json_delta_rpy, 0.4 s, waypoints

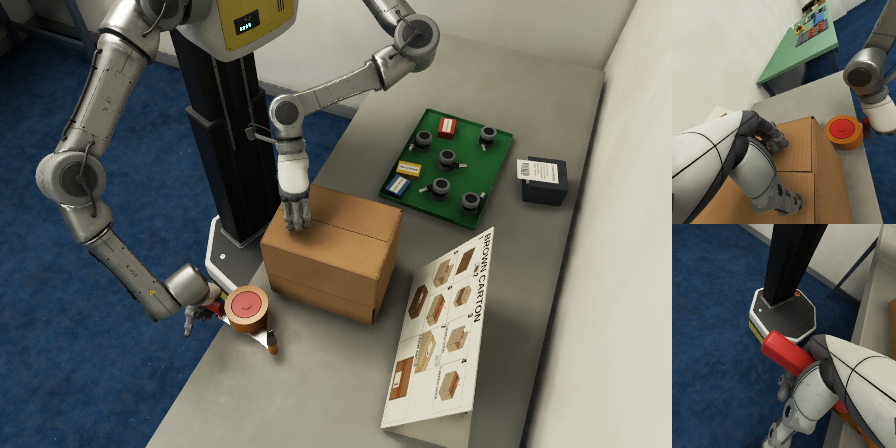R 342 -498 749, 5 -41 -91, -37 84 -40, 27, tips 9 -10 133, 21 35 112, 6 32 102, -10 31 100. L 437 -222 1029, 1 0 -100, -80 60 -1, 69, tips 12 -8 134, 25 -93 135, 7 -93 135, -11 -94 131. Base. Camera 1044 -687 1992, -42 42 -80, 72 69 -1

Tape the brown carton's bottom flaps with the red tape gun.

{"right": {"position": {"x": 0.6, "y": -0.3, "z": -0.6}, "rotation": {"roll": 0.1, "pitch": 0.2, "yaw": 0.1}, "grip": 0.24, "thumb": {"thumb_x": -0.2, "thumb_y": -0.1, "thumb_z": 0.7}, "index": {"index_x": -0.1, "index_y": -3.3, "index_z": -9.5}, "middle": {"middle_x": 0.0, "middle_y": -2.0, "middle_z": -13.2}, "ring": {"ring_x": 1.6, "ring_y": -4.9, "ring_z": -16.1}}, "left": {"position": {"x": 0.1, "y": 1.8, "z": -10.2}, "rotation": {"roll": 0.2, "pitch": 0.4, "yaw": 0.4}, "grip": 0.52, "thumb": {"thumb_x": 1.9, "thumb_y": -10.5, "thumb_z": 0.0}, "index": {"index_x": 0.1, "index_y": -0.3, "index_z": 0.0}, "middle": {"middle_x": 0.0, "middle_y": 3.0, "middle_z": 1.0}, "ring": {"ring_x": 0.0, "ring_y": -0.2, "ring_z": 0.0}}, "base": {"forward": 0.0, "left": -0.2, "turn_left": 0.0}}
